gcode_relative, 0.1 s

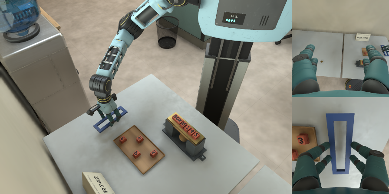R 334 -486 57, 1 0 -100, -52 -85 0, 44, tips 19 -30 131, 19 31 131, -19 31 131, -19 -30 131. L 449 157 555, 66 -44 -61, -54 -84 1, 112, tips 19 66 131, 19 -66 131, -19 -66 131, -19 66 131. Base. Camera 863 -133 882, -63 -20 -75, -25 97 -6

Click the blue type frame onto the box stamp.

T1 G91 G1 X1.1 Y19.0 Z15.2 A0.1 B-0.1 C1.0 S29.3
